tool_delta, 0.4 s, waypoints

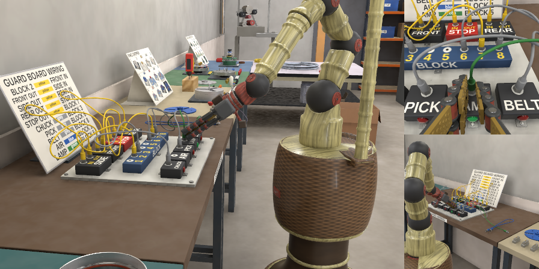R -40 391 1447, -79 60 11, 13 -1 99, 12. Base. Camera 1322, 0 27 96, 100 -1 0

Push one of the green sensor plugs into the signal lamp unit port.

R501500500499500500488 B500500500
